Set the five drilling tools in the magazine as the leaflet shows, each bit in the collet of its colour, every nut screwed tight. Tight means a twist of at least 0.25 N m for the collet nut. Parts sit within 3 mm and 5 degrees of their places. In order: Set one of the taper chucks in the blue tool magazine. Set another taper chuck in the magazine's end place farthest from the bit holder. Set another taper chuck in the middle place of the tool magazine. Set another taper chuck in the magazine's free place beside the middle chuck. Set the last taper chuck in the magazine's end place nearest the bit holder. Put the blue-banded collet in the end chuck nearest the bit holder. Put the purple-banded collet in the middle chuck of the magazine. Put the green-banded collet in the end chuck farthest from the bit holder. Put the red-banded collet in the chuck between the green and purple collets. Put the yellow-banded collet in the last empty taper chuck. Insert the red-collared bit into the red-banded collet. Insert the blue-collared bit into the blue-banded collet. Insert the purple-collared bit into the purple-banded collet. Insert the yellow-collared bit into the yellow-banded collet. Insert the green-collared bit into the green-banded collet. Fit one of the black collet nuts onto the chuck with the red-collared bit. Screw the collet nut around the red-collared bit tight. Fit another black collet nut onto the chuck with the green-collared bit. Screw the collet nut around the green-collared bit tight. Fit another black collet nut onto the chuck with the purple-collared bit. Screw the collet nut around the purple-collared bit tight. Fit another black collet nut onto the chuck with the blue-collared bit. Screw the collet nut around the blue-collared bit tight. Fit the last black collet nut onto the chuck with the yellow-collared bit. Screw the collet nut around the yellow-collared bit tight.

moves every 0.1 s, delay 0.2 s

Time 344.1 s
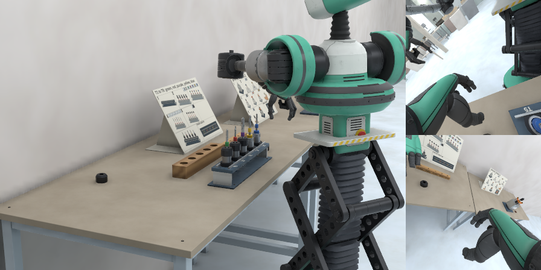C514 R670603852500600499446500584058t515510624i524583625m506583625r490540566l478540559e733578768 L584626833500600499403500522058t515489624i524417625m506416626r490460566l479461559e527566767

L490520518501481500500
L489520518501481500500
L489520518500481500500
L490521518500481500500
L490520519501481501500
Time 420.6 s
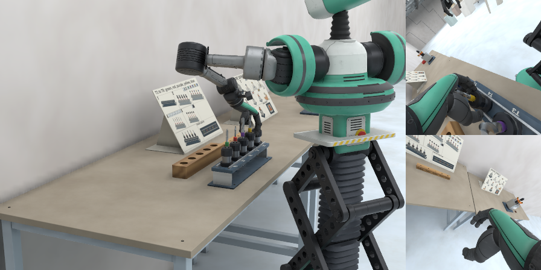C514 R670603852500600499446500584058t515510624i524583625m506583625r490540566l478540559e733578768 L549635798500600499424499435048t515484625i524422626m506422625r490460566l479460559e493553717

L500500499500467500500
L500500500500465500500
L500500501500459501500
L500500501500453501500
L500499502500449501500e506514533
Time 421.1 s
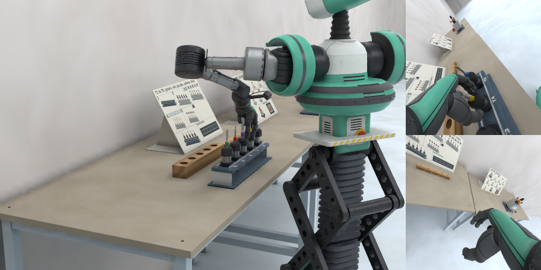C514 R670603852500600499446500584058t515510624i524583625m506583625r490540566l478540559e733578768 L549635798501600499474499403048t515484625i524422626m506422625r490460566l478461560e492557713

L500500501500446501500e511511546
L500500501500445501500
L500500500499445501500
L500500500499445501500e525518547
L500501499498445501500e526506545
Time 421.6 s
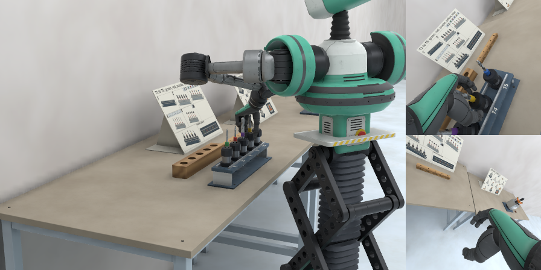C514 R670603852500600499446500584058t515510624i524583625m506583625r490540566l478540559e733578768 L549635799501600501563500422048t515484625i524422626m506422625r490460566l478461560e496565730

L500500499498446501500e527491543
L501499500498448501500e525482537
L501498500498465501500e517485523
L500499499498486501500
hold
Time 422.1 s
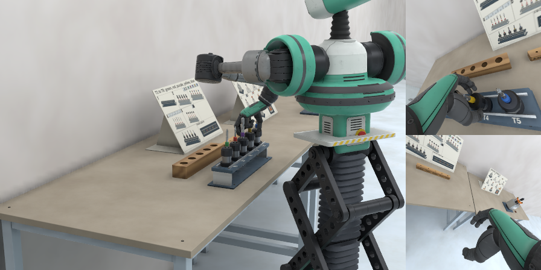C514 R670603852500600499446500584058t515510624i524583625m506583625r490540566l478540559e733578768 L549635799500600502599499510048t515484625i524422626m506422625r490460566l478461560e509565752

hold
L501500500t500498500i499503500m500503500e501496502
Lt500495500i499506500m500505500e502493503
L501500500500501500500m500505500e501492502
Lt500495500i500506500m500505500e500491501
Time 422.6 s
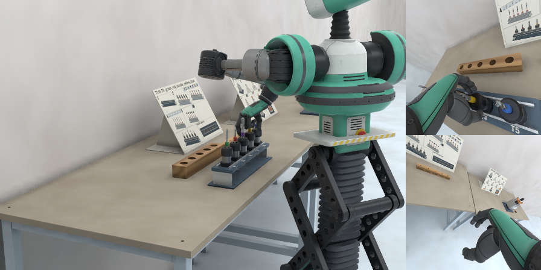C514 R669603852500600499446500584058t515510624i524583625m506583625r490540566l478540559e733578768 L549635799499600500598501522047t515484625i524422626m506423625r490460566l478461560e511563754

Lt500501500i500506500m500505500
L500500500500504499500t500496499i500503499m500502499
L500500500500522499500t501485497i499506498m500506498r500500498l501499498
L501500500500541500500t502475494i499510497m500510496r500500497e488484486
L501499500500550500500t501474493i499512497m500511496l501499497
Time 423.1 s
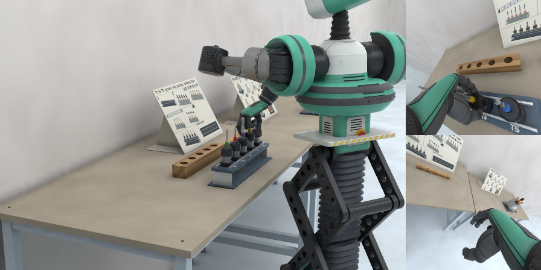C514 R669603852500600499446500584058t515510624i524583625m506583625r490540566l478540559e733578768 L549635799500600500598500519038t515482625i524429626m506429626r490460566l478461560e511560755

L501499500500552500500t501474493i499513497m500512496r500500497
L500499500501552499500m500513496r500500497l500500498
L500499500501552499500l500500498
L501499499501552500500r500500497l500500498
L501499499500552500500e480505448
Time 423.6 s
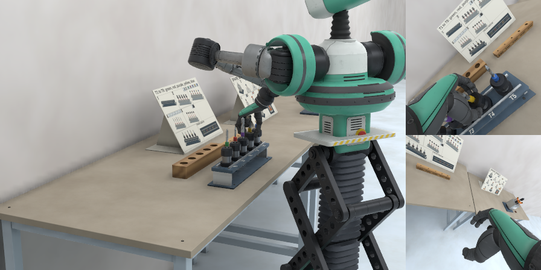C514 R670603852500600499446500584058t515510624i524583625m506583625r490540566l478540559e733578768 L549635799500600500578500437035t516479624i524430625m506429625r490460562l479460556e502552742

L501500499500552499500r500499497l500499498e483512447
L500500498500550499500
L500499498501543499500
L501499499501536498500r500499498l500499498
L501499499500533498500
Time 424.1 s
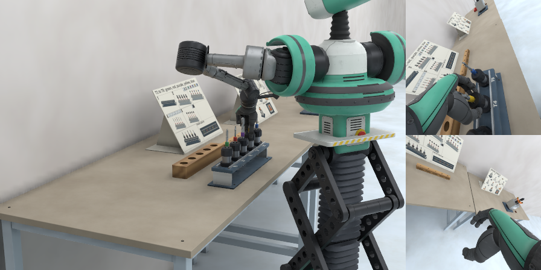C514 R669603852500600499446500584058t515510624i524583625m506583625r490540566l478540559e733578768 L550635799499600499502499400035t515478624i524430625m506429625r490459558l478459553e493553718

L500499500500529499500
L499499501500525500500r499499499e503490508
L499499501500523501500e497513499
L500499500500523500500
L499499499500529500500e496531497
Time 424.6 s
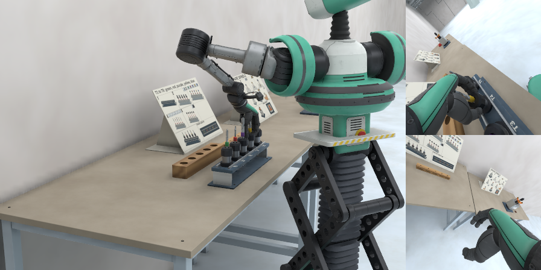C514 R670603852500600499446500584058t515510624i524583625m506583625r490540566l478540559e733578768 L550635799500600500439500421035t515479624i524430625m506429625r490458556l478458551e494544719

L499500499500539500500e499536506
L499500499500547500500
L499500499500551500500
L499500499500552500500e513508540
L499499500499552500500
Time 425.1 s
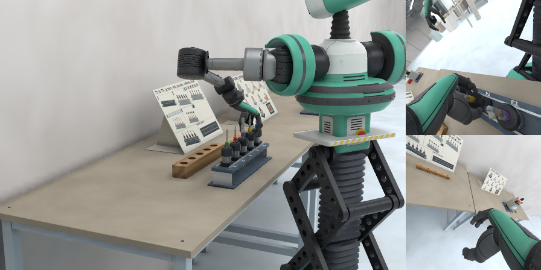C514 R670603852500600499446500584058t515510624i524583625m506583625r490540566l478540559e733578767 L550635799500600500404500472035t516478624i524430625m506429625r489457556l478458551e494559723

L499499500499552500500e520503543
L499500500500552500500
L499500500500552500500e523498536
L499499500500552501500e525491535
L499499500500552501500
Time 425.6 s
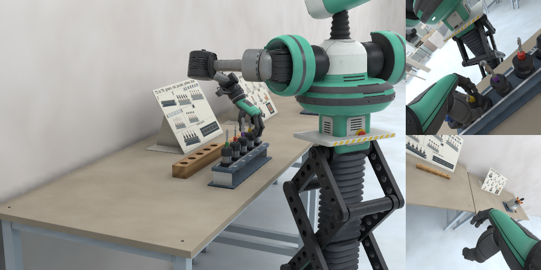C514 R670603852500600499446500584058t515510624i524583625m506583625r490540566l478540559e733578768 L549635799501600500416500555035t516478624i524430625m506429625r489457556l478458551e503563744

L499499500500552501500e521492524
L499499500500552500500
L500499500500552500500e514489514
L500499500500544500500
L500499500500524501500
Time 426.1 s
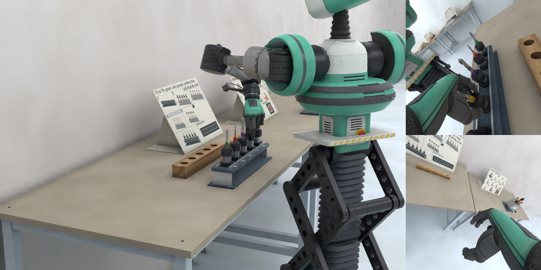C514 R670603852500600499446500584058t515510624i524583625m506583625r490540566l478540559e733578768 L549635799500600500508500600035t516479624i524430625m506429625r489457556l478458551e514559758

L500499500500507501500
hold
hold
Lt501484496i498508498m500508497
L499499500500498500500t500497500i500501500m500501500
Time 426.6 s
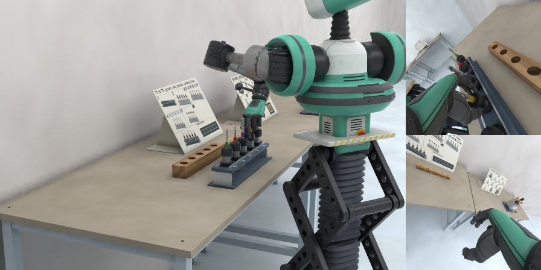C514 R670603852500600499446500584058t515510624i524583625m506583625r490540566l478540559e733578768 L549635799500600500547500588035t516479624i524430625m506429625r489457556l478458551e517556760

L499499500500491500500t500501500i500499500m500499500
L500499500500482500500t500501500i500498500m500499500
L500500499500466500500t501501500i500498500m500498500e493505493
L500500499500453500500t501502500i500498500m500498500
L500500500500447500500t501505500i500495500m500495500r500501502l500501502e484507483
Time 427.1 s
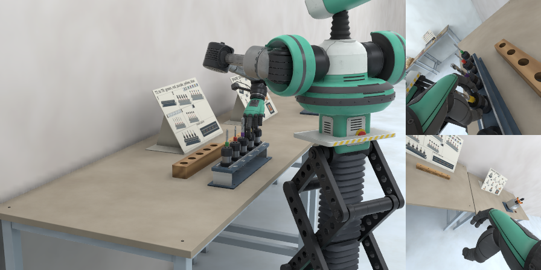C514 R670603852500600499446500584058t515510624i524583625m506583625r490540566l478540559e733578768 L549635799499600500528500596040t515481624i525427625m506427626r489457556l478458551e516558759

L500500499500445499500t500504500r500501504l501502503
L500500499500445499500t500502500i499497500r501503505l501502506e476504471
L500500499500445500500m501499500r500501506l500501504
L500499500501445500500l500500502e475499462
L500499500501445500500r500499503l500500502
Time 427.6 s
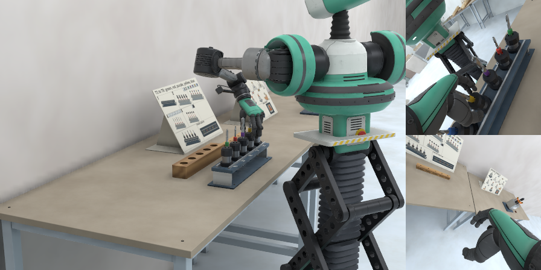C514 R670603852500600499446500584058t515510624i524583625m506583625r490540566l478540559e733578768 L549635799499600499436500577048t515485624i524423625m506422626r490460561l478460556e507561750

L500500499501445499500r500500502e478496454
L501500499501446499500r500500502
L501499500501447499500l501500501e486490458
L501499500501448500500r500500501l501500501
L501499500501456500500
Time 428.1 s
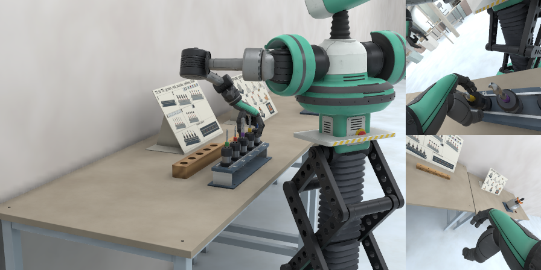C514 R670603852500600499446500584058t515510624i524583625m506583625r490540566l478540559e733578768 L549635799499600499401499487048t515485624i524422625m507422626r490460565l478461558e496559729

L502499500501464499500
L502499500501469499500
L502499499501471499500
L501500499500471500500
L501500499500470500500
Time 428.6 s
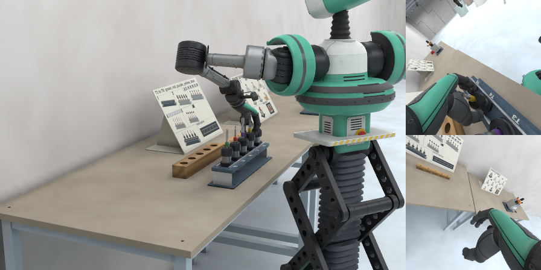C514 R670603852500600499446500584058t515510624i524583625m506583625r490540566l478540559e733578768 L549635799500600500435500424048t515485624i524422625m507422626r490460566l479461559e493553716

L500500500500469500500
L500500501500464500500
L499500501500456501500e502514515
L500499501500450501500
L500499502500447501500
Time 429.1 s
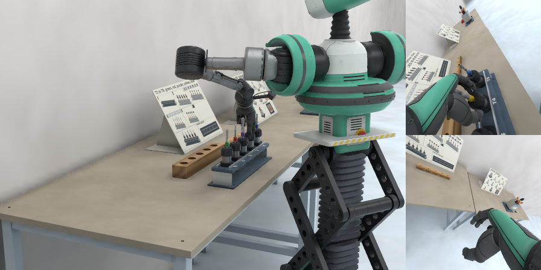C514 R670603852500600499446500584058t515510624i524583625m506583625r490540566l478540559e733578768 L549635799501600499491499400048t515485624i524422625m507422626r490460566l479461559e492557714

L500500502500446501500e515513549
L500500501500445501500
L500500500499445501500e524516549
L500501499498445501500
L500500499498445501500e526505541
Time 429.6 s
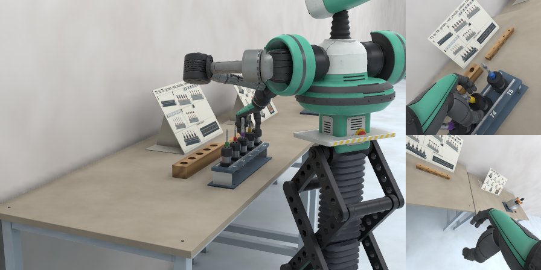C514 R670603852500600499446500584058t515510624i524583625m506583625r490540566l478540559e733578768 L549635799501600501578500438048t515485624i524422625m507422626r490460566l479461559e498564734

L501500499498445501500e526487539
L500499500499457501500e521482529
L501499500499479501500
hold
hold
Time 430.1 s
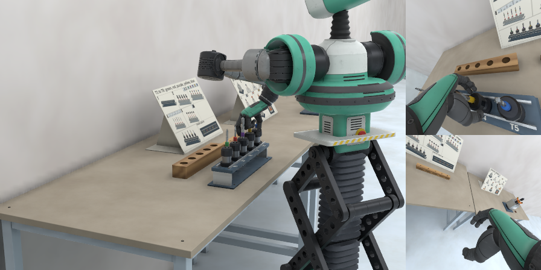C514 R670603852500600499446500584058t515510624i524583625m506583625r490540566l478540559e733578768 L549635799499600501598500520048t515485624i524422625m507422626r490460566l479461559e510564753

hold
Lt500495500i500505500m500506500e500495501
hold
L500499500t500495500i500505500m500506500e501491502
L500499500500501499500t499500500i500505500m500506500e501490502
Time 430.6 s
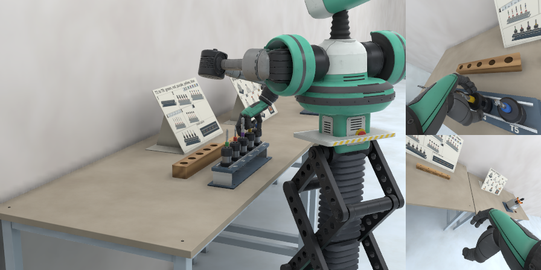C514 R670603852500600499446500584058t515510624i524583625m506583625r490540566l478540559e733578768 L549635799499600500598501522046t515484625i524423625m507423626r490460566l479461559e511563754

Li500505500m500506500e501494501
L499500499500504500500t500496500i500502500m500503499
L500500500500522500500t501484497i499505498m499506497r500500498l500500499
L501500501500541500500t502474494i499509498m499510496r500500497l500500497e489485487
L501499500500550500500t502472493i499511497m500511496
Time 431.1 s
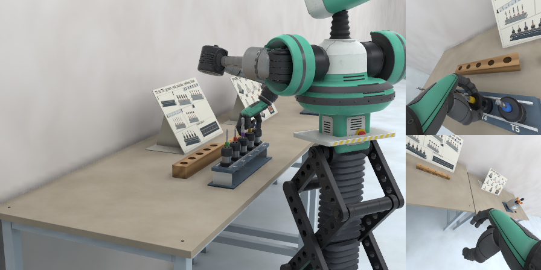C514 R669603852500600499446500584058t515510624i524583625m506583625r490540566l478540559e733578768 L549635799500600500599500515038t515482625i524429626m507429626r490460566l479461559e511560755

L500499499500552500500t502473493i499513497m500513496r500500497l501499498
L500499500500552499500r500500497l501499498
L500499500501552499500t501474493i498513497l501499498
L501499499501552499500r500500497l500500498
L501499499500552499500e481504449
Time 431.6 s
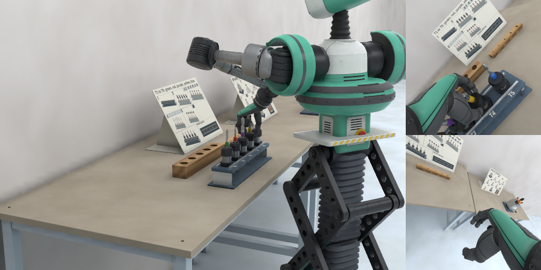C514 R670603852500600499446500584058t515510624i524583625m506583625r490540566l478540559e733578768 L549635799500600499578500437035t516479625i524430625m506430625r490460562l479460556e502552742

L500500499500552499500t500474492r500499497l500500498e483511447
L500500498501550499500
L500499498501543499500
L500499499500536499500t500475493i498514496m501514495r500499498l500499498
L501499499500532498500
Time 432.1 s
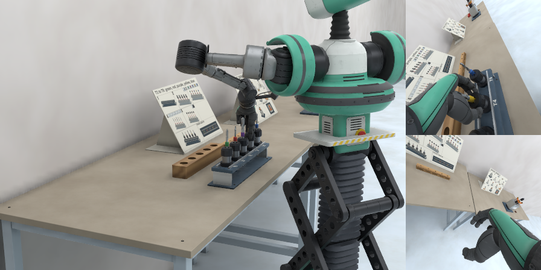C514 R669603852500600499446500584058t515510624i524583625m506583625r490540566l478540559e733578768 L550635799499600500485500401035t516478624i524429625m505429626r490459558l479459552e493553718

L500499500500528499500
L499499500501524500500r499498499e504490509
L499499500500522500500e498512500
L499499500500523500500e496527495
L499499500500527500500e496532497
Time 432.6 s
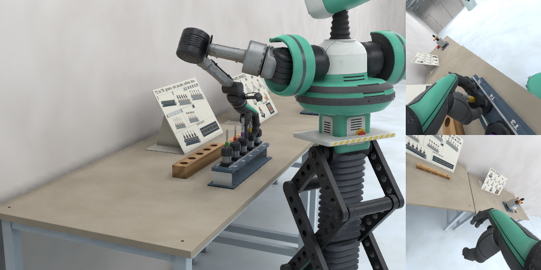C514 R670603852500600499446500584058t515510624i524583625m506583625r490540566l478540559e733578768 L550636799500600500436500423035t515479624i524430625m506429626r490457556l478458551e495544720

L498499499500536500500e499535505
L498499499500545500500
L499500499500550500500
L499500500500552500500
L499500500499553500500e517505545
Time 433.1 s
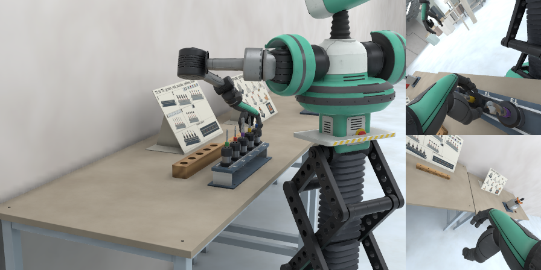C514 R670603852500600499446500584058t515510624i524583625m506583625r490540566l478540559e733578767 L550635798500600500403500477035t516479624i524430625m506429626r490457556l478458551e494559722

L499499500499553500500
L499499500500552501500e522500541
L499499500500552501500
L499499500500552501500e525493536
L499499500500552500500
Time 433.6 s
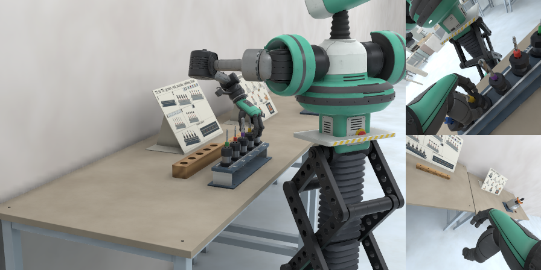C514 R670603852500600499446500584058t515510624i524583625m506583625r490540566l478540559e733578768 L549635799500600500426500567035t515479624i524430625m506429626r490457556l478458551e503562743

L499499501500552500500e521490524
L499499501500552501500
L499499501500552501500
L500499500500547500500e510489509
L500499500500528500500
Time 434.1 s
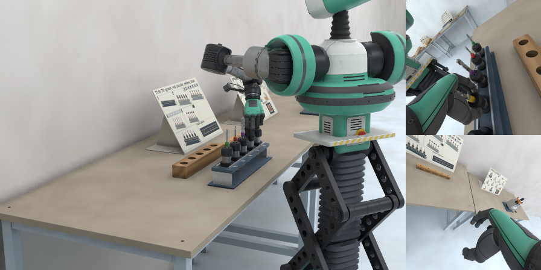C514 R670603852500600499446500584058t515510624i524583625m506583625r490540566l478540559e733578768 L549635799500600500504500600035t515479624i524430625m506429626r490457556l478458551e514559758

hold
hold
Lt502475493m500513496
Lt501488498i499506499m500507498
L500499500500498500500t500501500i500499500m500501500
L500499500500491500500m500499500
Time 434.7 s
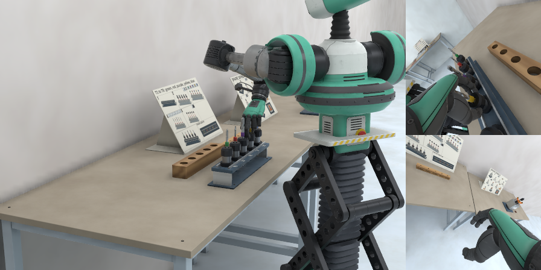C514 R670603852500600499446500584058t515510624i524583625m506583625r490540566l478540559e733578768 L549635799500600500546500589035t515479624i524430625m506429626r490457556l478458551e517556760

L499499500500482500500t500501500i500498500m500498500
L499500500500467500500t501501500i500498500m500498500
L500500499500453500500t501503500i500497500m500497500e489507490
L500500499500446500500t500505500i500495500m500495499r500501502l500501501
L500500499500445500500t500503500i499496500r500502506l501502505
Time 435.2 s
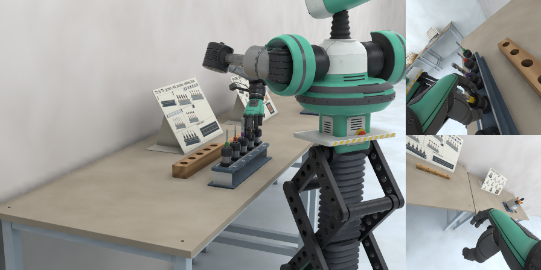C514 R670603852500600499446500584058t515510624i524583625m506583625r490540566l478540559e733578768 L549635799500600500528500596040t515482625i525428625m506426626r490457556l478458551e515558759

L500500499500446500500m500498499r500502504l500501504e477504472
L500500499500446500500r500501507l501501506
L501499499501445499500r500501505e475499463
L501500499501445499500t500499500r500501505l501501504
L500499499501446499500r500500502l500500502e479495457
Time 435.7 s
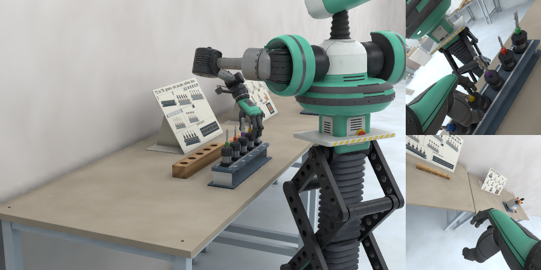C514 R670603852500600499446500584058t515510624i524583625m506583625r490540566l478540559e733578768 L549635799499600499428500570048t515485625i524423625m506422625r490459561l478460555e505561747

L500499499501446499500r500500501l500500501
L501499499501446500500
L501500499501448500500e491487465
L502499500501456499500
L502499500501464499500
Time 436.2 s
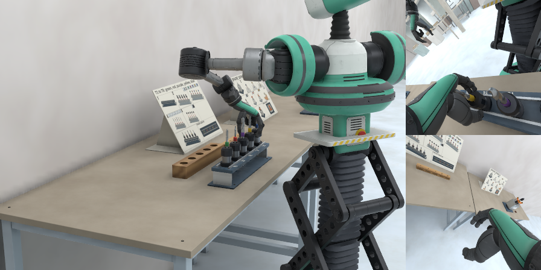C514 R669603852500600499446500584058t515510624i524583625m506583625r490540566l478540559e733578768 L549635799499600499401499486048t515484625i524422625m506422625r490460566l478461559e494558724

L502500500501469500500
L502499499500470500500e499500490
L502499499500469499500e497516485
L500500499500468500500
L499500500500467501500
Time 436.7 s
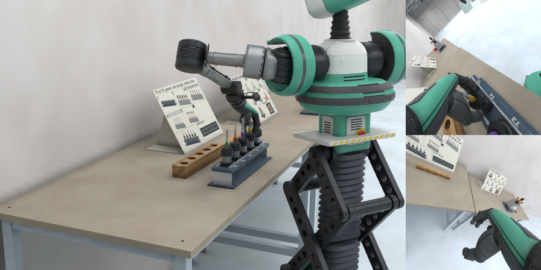C514 R670603852500600499446500584058t515510624i524583625m506583625r490540566l478540559e733578768 L550635799500600499440499420048t515484625i524422625m506422625r490460566l478461559e493552715

L500500501500461501500
L500500501500454500500
L500500502500449501500
L500500501500446501500e511514544
L500500501500445501500
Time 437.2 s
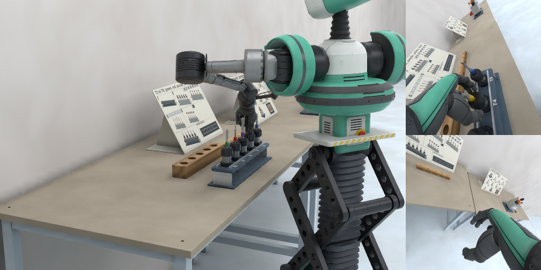C514 R670603852500600499446500584058t515510624i524583625m506583625r490540566l478540559e733578768 L549635799501600499505499400048t515484625i524422625m506422625r490460566l478461559e492562715

L500500501500445502500
L500501500499445501500e525519548
L500500499498445501500e526510545
L500500499498445501500e526494543
L501499500498447501500e525482539
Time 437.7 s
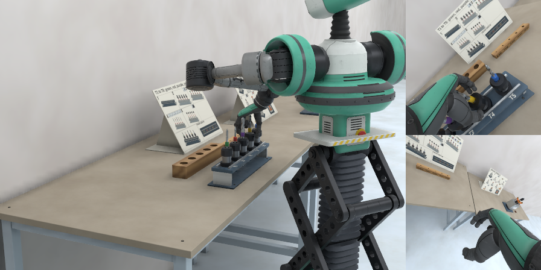C514 R670603852500600499446500584058t515510624i524583625m506583625r490540566l478540559e733578768 L549635799501600502582500442048t515484625i524422625m506422625r490460566l478461559e501571738

L501499500498464501500e517484525
L500499499498485501500
L500499499499497500500
L500499499
Lt500498500i500502500m500501500
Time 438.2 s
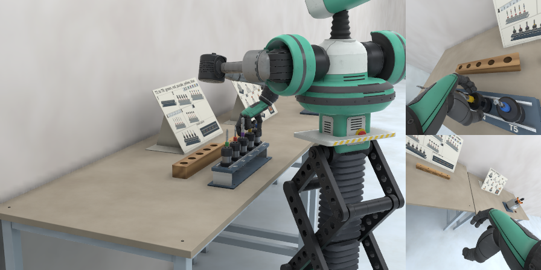C514 R670603852500600499446500584058t515510624i524583625m506583625r490540566l478540559e733578768 L549635799499600501598501521048t515484625i524422625m506422625r490460566l478461559e511567753

Lt500495500i500505500m500505500e500496501
L500501500i500505500
Lt500495500i500505500m500504500e500491502
L500500499t499500500i500505500m500504500
L500499499500501500500i500505500m500504501e501491502
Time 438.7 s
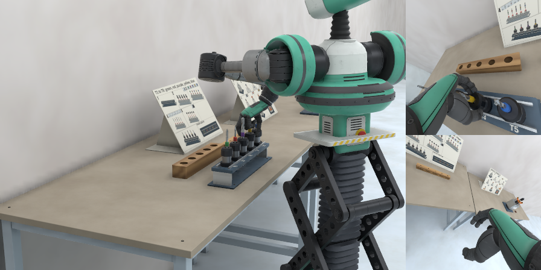C514 R670603852500600499446500584058t515510624i524583625m506583625r490540566l478540559e733578768 L549635799500600500598500521041t515482625i524427625m506425625r490460566l478461559e511566754

L500499500500503500500i500500499m500505501e501489502
L501500500500518500500t500490498i499504499m500502499e497480498
L501500500500538499500t501479496i499508498m500505497r500500497l500500498
L501499500500550499500t502477494i499511498m500508496l501500497
L500499500500553500500t502478495i499512498r500500497
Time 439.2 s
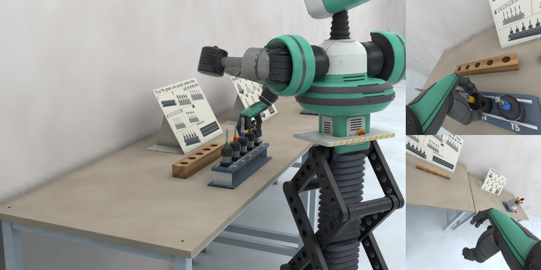C514 R669603852500600499446500584058t515510624i524583625m506583625r490540566l478540559e733578768 L549636799500600500599500510038t515482625i524429625m506429626r490460566l478461559e511559754

L500499500501553500500t502477494i498513497m500510497r500500497l501499497
L501499500501552500500t502475493i498515496m500511496e478486460
L501499499500552499500r500500497l500499498e477495451
L501499499500553499500r500499497l500500498e478505445
L501499498501553499500t503475493l500500498e483511446
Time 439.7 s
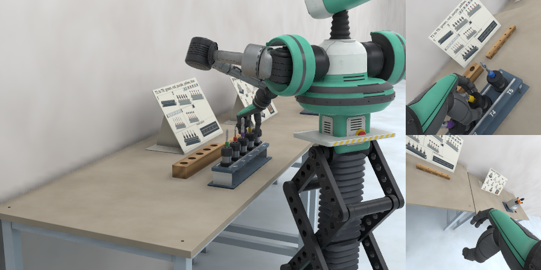C514 R669603852500600499446500584058t515510624i524583625m506583625r490540566l478540559e733578768 L549636799500600500566500425035t515479624i524429625m506429625r490460561l479460555e500551739

L501499498500552499500m499511496r500499497l500499498
L500499499500544499500
L500499499501535499500
L501499499500529499500r500499499l500499499
L500499499500527499500
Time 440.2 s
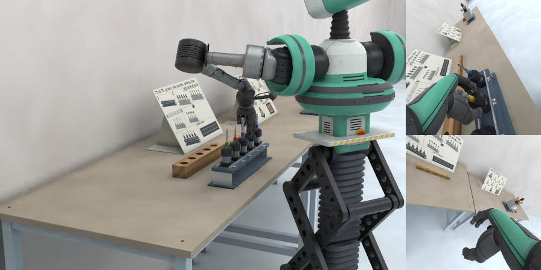C514 R669603852500600499446500584058t515510624i524583625m506583625r490540566l478540559e733578768 L550636799499600499485499401035t515479624i524429625m506429625r490459558l478459552e493551717

L499499500500525499500e506482512
L498499501500523500500t501483497i499511498m501507498r500499499l500500499e499504501
L500499500500522500500e494524495
L500498499500522500500t501483496e495530494
L499499499500528500500e497530500
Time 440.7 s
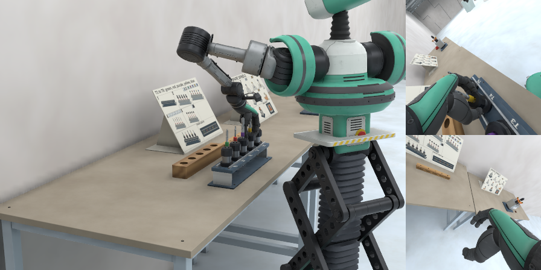C514 R670603852500600499446500584058t515510624i524583625m506583625r490540566l478540559e733578768 L549636799500600500435500424035t516479624i524429625m506429625r490458556l478458551e495544720

L499500499500540500500
L500500499500550500500t502480495i498513497m500509497
L500500499500553500500t502478494i498514496m500511496
L499499499500553500500t502475493i498515496m499512496
L499499499500553500500e519505544
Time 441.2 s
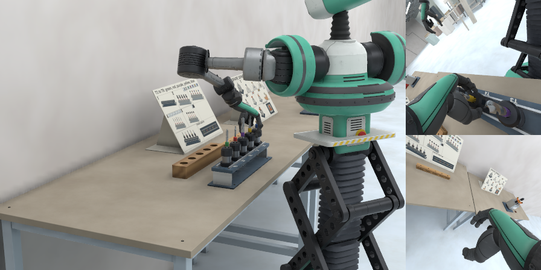C514 R670603852500600499446500584058t515510624i524583625m506583625r490540566l478540559e733578768 L550636799500600500402500478036t515479624i524428626m506428625r490457556l478458550e494558725

L499499499500553500500t502482495i499512497m500508497
L499499499500553501500t502483496e524499541
L499500500500553501500i499511497
L499499500500553501500m500507498e525492533
L499499500499542500500
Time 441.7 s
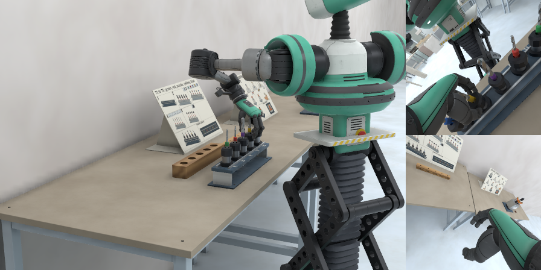C514 R670603852500600499446500584058t515510624i524583625m506583625r490540566l478540559e733578768 L549636798501600500428500569036t515479624i524429625m506429625r490457556l478458550e504561746

L499499500499522500500
hold
Lt501481496i498511498
Lt501478494i498512497m500509497
Lt500488498i499507499m500505499
